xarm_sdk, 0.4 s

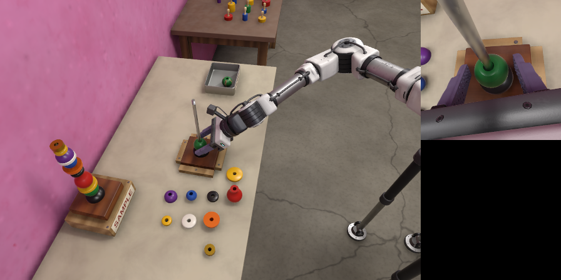R 880 -31 812, 76 12 -64, 15 -99 0, 62. Base. Camera 665 562 1612, 18 -60 -78, -98 -20 -7
arm.set_servo_cartesian([880.1, -30.6, 811.8, -179.8, -49.9, 8.5])
arm.set_gripper_position(478)
base.move(0.0, 0.0, 0.0)

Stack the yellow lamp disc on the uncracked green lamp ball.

arm.set_servo_cartesian([851.5, -35.8, 821.9, -179.9, -49.8, 8.5])
base.move(-0.2, -0.2, 0.0)
